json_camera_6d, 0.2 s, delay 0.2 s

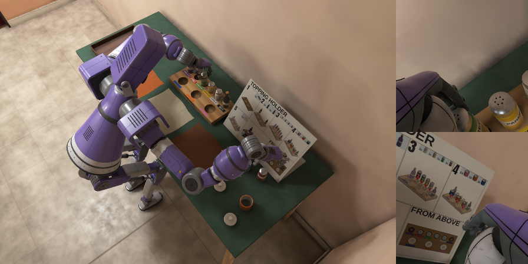R 301 123 1303, 1 52 85, 97 -22 12, 96, tips 15 -12 123, 21 106 124, 4 106 125, -13 107 122. L 36 -311 1675, 2 52 85, -81 51 -30, 32, tips 15 -22 124, 24 -70 125, 6 -70 125, -10 -42 56. Base. Camera 1367, -1 -52 -85
{"right": {"position": [0.301, 0.123, 1.303], "rotation": [-0.250, -0.822, 0.511, 0.968, -0.220, 0.120], "gripper": 0.096, "thumb": [0.015, -0.012, 0.123], "index": [0.021, 0.106, 0.124], "middle": [0.004, 0.106, 0.125], "ring": [-0.013, 0.107, 0.122]}, "left": {"position": [0.036, -0.311, 1.675], "rotation": [0.593, 0.683, -0.427, -0.805, 0.513, -0.297], "gripper": 0.032, "thumb": [0.015, -0.022, 0.124], "index": [0.024, -0.070, 0.125], "middle": [0.006, -0.070, 0.125], "ring": [-0.010, -0.042, 0.056]}, "base": [0.000, 0.000, 0.000]}

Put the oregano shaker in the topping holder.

{"right": {"position": [0.301, 0.123, 1.303], "rotation": [-0.250, -0.823, 0.509, 0.968, -0.220, 0.121], "gripper": 0.096, "thumb": [0.015, -0.012, 0.123], "index": [0.021, 0.106, 0.124], "middle": [0.004, 0.106, 0.125], "ring": [-0.013, 0.107, 0.122]}, "left": {"position": [0.036, -0.304, 1.686], "rotation": [0.592, 0.683, -0.427, -0.805, 0.513, -0.297], "gripper": 0.018, "thumb": [0.016, -0.044, 0.118], "index": [0.023, -0.059, 0.122], "middle": [0.006, -0.059, 0.121], "ring": [-0.010, -0.041, 0.057]}, "base": [0.000, 0.000, 0.000]}
